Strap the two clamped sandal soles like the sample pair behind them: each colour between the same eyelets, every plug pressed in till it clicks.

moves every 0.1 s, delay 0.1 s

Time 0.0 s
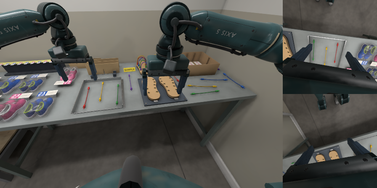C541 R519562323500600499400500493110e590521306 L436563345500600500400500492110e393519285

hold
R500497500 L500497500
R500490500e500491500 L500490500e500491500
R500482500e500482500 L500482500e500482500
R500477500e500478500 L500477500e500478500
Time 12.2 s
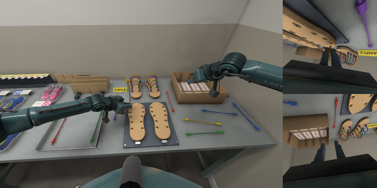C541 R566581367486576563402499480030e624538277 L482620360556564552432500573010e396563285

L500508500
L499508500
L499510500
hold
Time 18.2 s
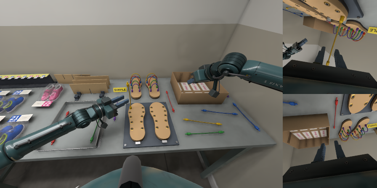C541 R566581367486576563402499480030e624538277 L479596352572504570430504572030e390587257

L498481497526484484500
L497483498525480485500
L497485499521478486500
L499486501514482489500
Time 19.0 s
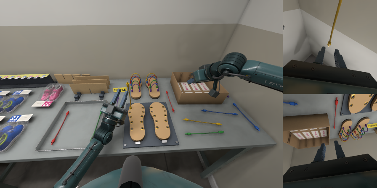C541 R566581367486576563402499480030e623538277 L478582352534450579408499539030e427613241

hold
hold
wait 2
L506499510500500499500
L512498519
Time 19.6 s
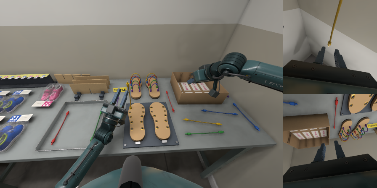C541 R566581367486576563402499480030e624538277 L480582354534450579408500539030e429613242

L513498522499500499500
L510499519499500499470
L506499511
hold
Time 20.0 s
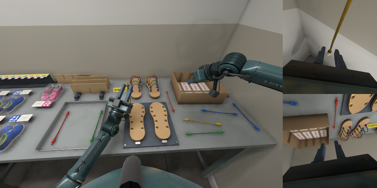C541 R566581367486576563402499480030e624538277 L484581361533450580408502539025e433612249

hold
hold
hold
L501501500500500501500
L504502500499499508500
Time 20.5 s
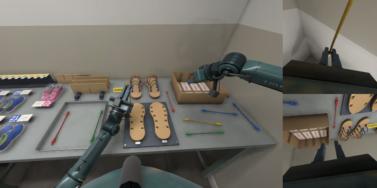C541 R566581367486576563402499480030e624538277 L484582361534450580408501539011e433612250

L508503501498498516500
L512506501497496524500
L516508500497495532500
L518508500497495536500
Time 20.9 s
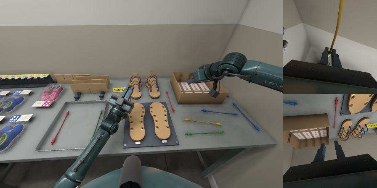C541 R566581367486576563402499480030e624538277 L488583362542463583410476536011e432612249

L518507500498495538500
L518509500499495539500
L518510500499495539500
L518511499500495539500
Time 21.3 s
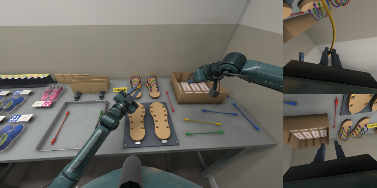C541 R566581367486576563402499480030e624538277 L497587361549497587441425530011e430610254

L517512498500496539500e504494518
L516514498501497539500
L515515497501498539500
L513517497501499539500
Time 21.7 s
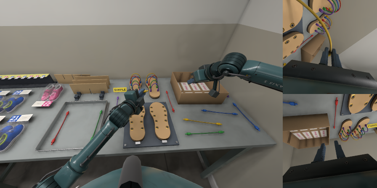C541 R566581367486576563402499480030e624538277 L504593360539522590493404527011e432607262

L512518496502500539500
L511519495501501539500
L510519494501501539500
L508520493500502539500
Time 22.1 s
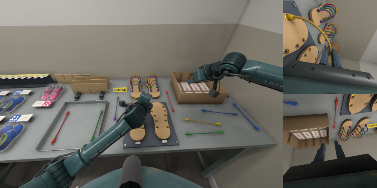C541 R566581367486576563402499480030e624538277 L508600359524537590542413525011e434603270

L505521492499503539500
L502521491498504538500
L499521490497504538500
L495519489495504536500
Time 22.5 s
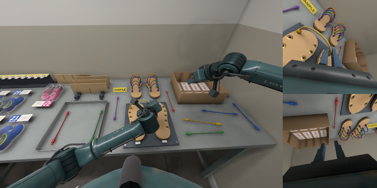C541 R566581367486576563402499480030e624538277 L510610354500547588589459522011e441597279

L493516489495503532500
L493511491495502525500
L494507494496501517500
L497504497498501509500
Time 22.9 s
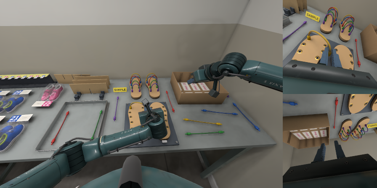C541 R566581367486576563402499480030e624538277 L506615351484550585598498520011e444594282

hold
hold
hold
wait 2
L495500511
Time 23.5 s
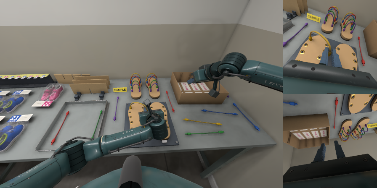C541 R566581367486576563402499480030e624538277 L506616350483550585598500520011e444594282

L490500522
L488501527
L489503525
L493505517
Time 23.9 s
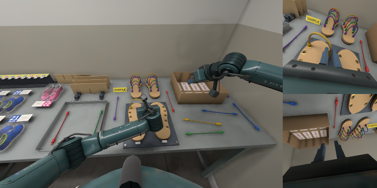C541 R566581367486576563402499480030e624538277 L501617361483550585598500520011e442591285

L497507508
L499507503
L500507502
L499509501
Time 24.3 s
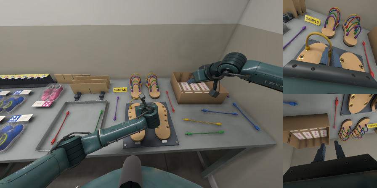C541 R566581367486576563402499480030e624538277 L500619363483550585598500520011e442591285

L500511499
L500510499
hold
hold
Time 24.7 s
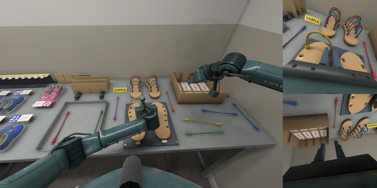C541 R566581367486576563402499480030e624538277 L501621364483548586598500520011e442592285

L500504500
L500501500498500500510
L500500500498500500507
hold
hold
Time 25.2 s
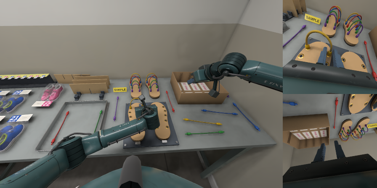C541 R566581367486576563402499480030e624538277 L500621363482550585598501520018e442592284

L501499499
L501494499
L501489499
L500489500
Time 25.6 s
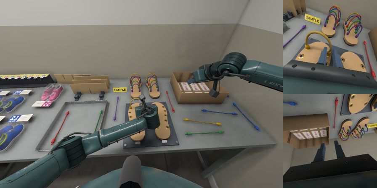C541 R566581367486576563402499480030e624538277 L501619363483550585598500520018e442591285

L500493500
hold
hold
L500500500501500500482
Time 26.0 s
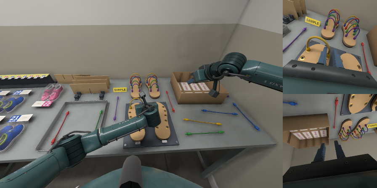C541 R566581367486576563402499480030e624538277 L501616363483550585598500520018e442591285

hold
L500501499500500500500
hold
hold
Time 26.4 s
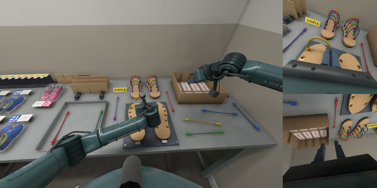C541 R566581367486576563402499480030e624538277 L501616363483550585598500520005e442591285

hold
L500502500
L499511500498500500500
L498520501497500500500
L498522500
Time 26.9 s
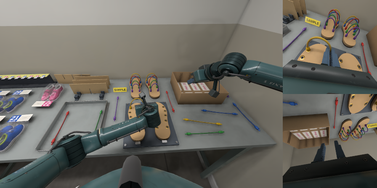C541 R566581367486576563402499480030e624538277 L501617363483549585598500520005e442591285

L497522499496500500500
L497521499
L498521498
L498521498494499500500
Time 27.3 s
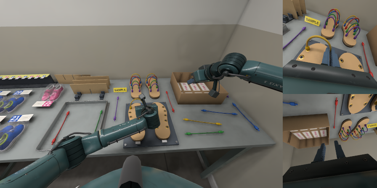C541 R566581368486576564402499480030e624539278 L501618364483548586598500519005e442592285

L498519497
L499511499496500500500
L500503500498500500500
L501501500
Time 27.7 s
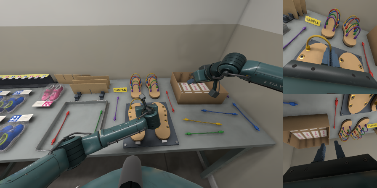C541 R566581367486576563402499480030e624538278 L501618363483548586598500520005e442592285

L501502500
L501502500
hold
L501502500499501500511
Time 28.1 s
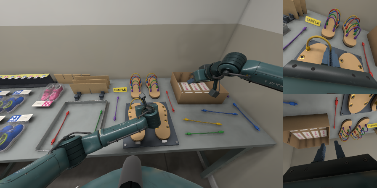C541 R566581367486576563402499480030e624538277 L501617363482549585598500520005e442591285

hold
hold
hold
R500501499499501501500 L500499498500500500505
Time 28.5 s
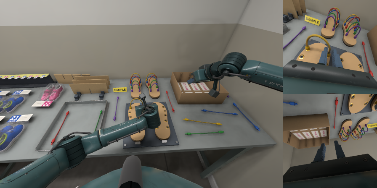C541 R566581367486576563402499480030e624538277 L501618363483550585598500520016e442591285

R501504497496505505500 L502494489
R502508495493510509500 L503487480
R504514491489516514500 L499476473499501501500
R505517488486521518500 L491466471499503502509
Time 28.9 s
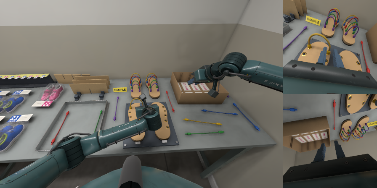C541 R566583366486579560401491488030e624539277 L502615358483550585598500519021e441592284

R506519487483525521500 L474461479498506504500
R506521486482527521500 L458461489496508505500
R505521486481527521500 L448466497495508505500
R506521486480527521500 L444470502496506504500e448485494
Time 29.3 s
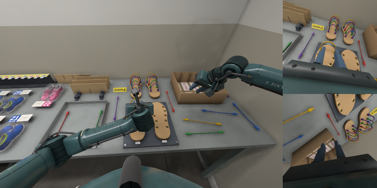C541 R569592359479588544414463535030e625541275 L489598348489553584599506509030e422587285

R507522486480527520500 L442475506496503502500e450485489
R507522486479527519500 L441479509496501500500
R507523486478527519500 L441482512497498499500
R507524486478526519500 L441485513497496498500
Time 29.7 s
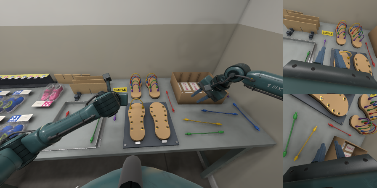C541 R572602353467591526451460577030e625544273 L463587351491558581600509505030e401580279

R507525485478525520500 L441488515497493497500
R506525486478524520500 L441491516498491496500
R506527487479522519500 L444494516498490495500
R505527488481519517500 L450497516498490495500
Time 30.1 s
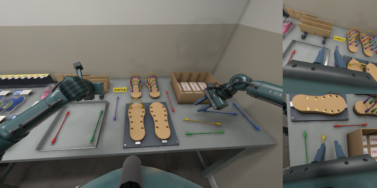C541 R575613347447584512494482598030e626548271 L437582358486562577599503515030e388573271

R503525491487513512500 L463498513499493497500
R501521495493507507500 L475499509500496499500e496499495
R500513497497503503500 L487500505
L496501501500499500500
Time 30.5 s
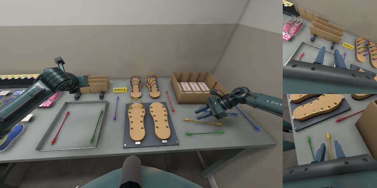C541 R576623344436577508513500599030e625552271 L422582363482564575597499524030e385572269

R500500500
hold
hold
hold
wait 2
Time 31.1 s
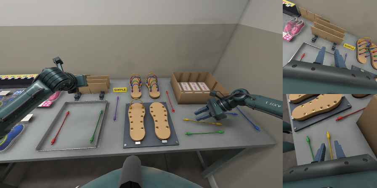C541 R576623343436577508514500599030e625552271 L422582363481564574597500525030e385572269

R487504501500501500500
R475508502e495502509
R473515502500501500500
R478520502501502500491
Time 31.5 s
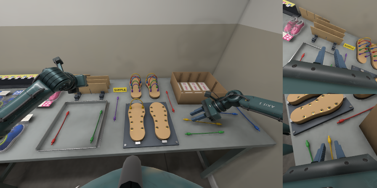C541 R568627344436577509515500599030e623553274 L422582363481564574597500525030e386572269

R488518500
R496510500
hold
R500503500500500500479
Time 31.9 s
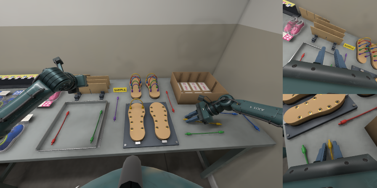C541 R565631344436576511516500599021e622556276 L422582363481564575597500525030e385572269

hold
hold
hold
hold
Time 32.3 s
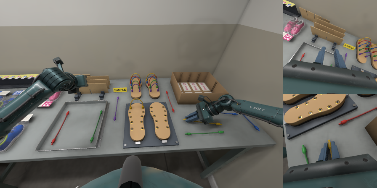C541 R565631344436576510516500599011e622556276 L422582363481564575597500525030e386572269

hold
R500491500
R500476500
R498458500
R497446499499500500500
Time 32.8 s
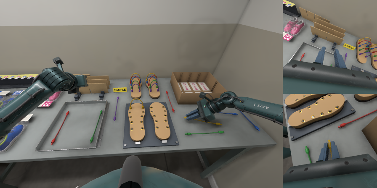C541 R564621344437576511516500599011e624551273 L422582363481564574597500525030e385572269

R494440500494503502500
R490441500488507504500
R487452501480513508500
R486466501472518512500e495493511
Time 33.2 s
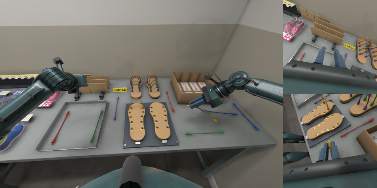C541 R560597344433574505527518595011e625545273 L422582363481564575597500525030e385572269

R487477503469521515500
R488485504470523515500
R488491503471525514500
R488494504472526514500
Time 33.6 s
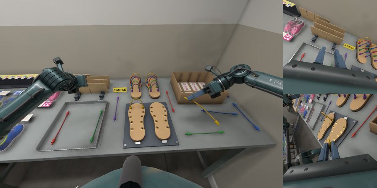C541 R555589345419559500546564562011e624545276 L422582363481564574597500525030e385572269

R489497504473527513500
R489499505473528512500
R489500505473528511500
R489502505473528510500
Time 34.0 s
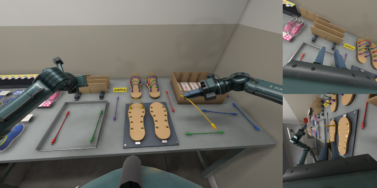C541 R550588347412547513548586516011e625546273 L422582363481564574597500525030e385572269

R489504506473528509500
R490505507472528508500
R490506507472527507500e501492500
R489507507472526507500e499488505
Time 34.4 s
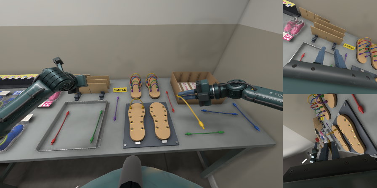C541 R545590350417545533528584455011e627544271 L422582363481564574597500525030e385572269

R489508507473525507500
R490510507473523506500
R490511507472522507500
R489513508471522508500
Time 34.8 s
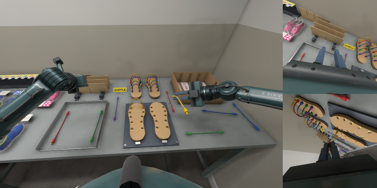C541 R541594353425552540502563422011e625540274 L422582363481564574597500525030e385572269

R489517510469522508500
R489521512468522509500
R489528515470521509500
R489533516475518508500
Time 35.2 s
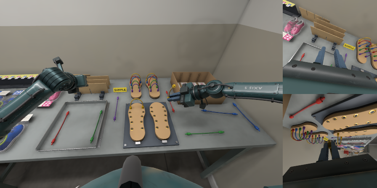C541 R535604359431563537464515408011e615533289 L422582363481564574597500525030e385572269

R492531513485511505500
R496524509494504502500
R499513505
R500504501
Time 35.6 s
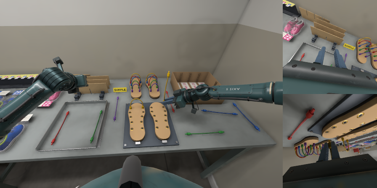C541 R533615363432565534454499411011e610539294 L422582363481564574597500525030e385572269

hold
hold
hold
hold
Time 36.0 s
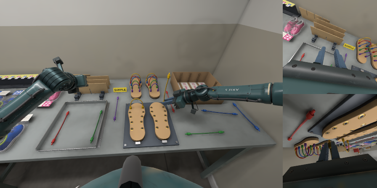C541 R533615363432565535454500411011e610539294 L422582363481564574597500525030e385572269

hold
hold
hold
R502506500
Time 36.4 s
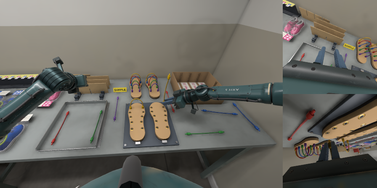C541 R533615363432565535455500411011e610539294 L422582363481564574597500525030e385572269

R503512499
R502513499
R500510500
R499509500
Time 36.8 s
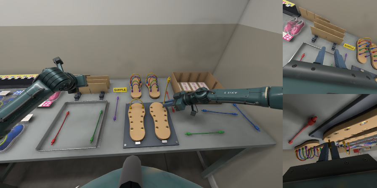C541 R534620363432565535455500411011e609543294 L422582363481564574597500525030e385572269

R500508500
R501508499
R501509498
hold
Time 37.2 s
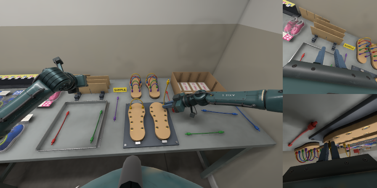C541 R534622363432564535454500411011e609546294 L422582363481564575597500525030e385572269

hold
hold
R500503499
R500501500499500499510
R500500500499500500508
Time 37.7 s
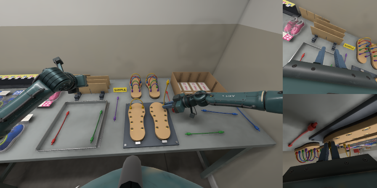C541 R534622363432564535454500411011e609546294 L422582363481564574597500525030e385572269

R499498500500500500500
hold
R500498500
R499492501
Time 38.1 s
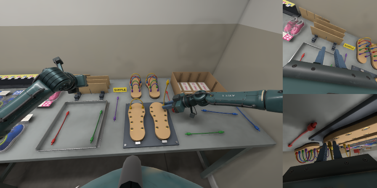C541 R534622363432564535454500411019e609545294 L422582363481564574597500525030e385572269

R498485502
R497485503
R497490503
hold
